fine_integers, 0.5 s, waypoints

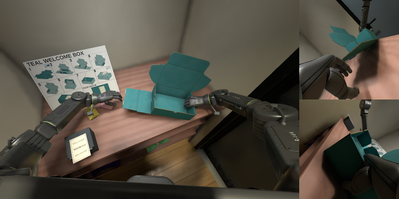R 555 -209 838, 28 30 -91, -17 95 26, 3, tips 12 28 104, 15 45 105, 4 43 105, -10 42 101, -23 40 92. L 542 216 880, 23 -48 -85, -36 77 -53, 36, tips 13 -15 104, 18 -64 105, 3 -64 105, -11 -64 102, -24 -66 92. Base. Head 3 54. Camera 126 4 1504, 58 3 -81, 5 -100 0
55472,-20866,83777,-1848,27964,4127,342,1233,2789,10392,1479,4474,10492,409,4308,10499,-965,4243,10128,-2336,4036,9184,54195,21580,87993,-6324,28377,-8201,3601,1255,-1518,10410,1760,-6373,10520,305,-6386,10506,-1087,-6386,10242,-2353,-6600,9179,0,0,0,500,9498

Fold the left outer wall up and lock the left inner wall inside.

55211,-20170,82797,-2151,27960,4204,11,1609,5273,9295,1619,3146,9840,456,3409,9988,-955,4166,10094,-2290,3980,9182,54464,21804,87877,-6306,28405,-8113,3639,1261,-1488,10414,1763,-6459,10520,302,-6457,10557,-1089,-6368,10239,-2345,-6649,9187,-6,-9,-9,496,9497
